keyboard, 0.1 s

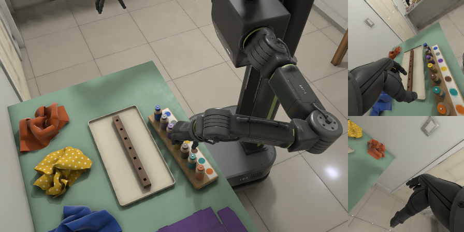R -247 817 1169, 0 100 0, -96 0 -29, 81, tips 13 -10 103, 18 89 104, 3 90 105, -11 90 102, -24 88 86. L 33 859 562, 0 100 0, 84 0 -54, 33, tips 13 -8 104, 13 -70 105, 5 -37 62, -8 -34 55, -18 -33 50. Base. Camera 1065, 0 79 61, 100 0 0

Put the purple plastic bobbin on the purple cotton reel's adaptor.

esc
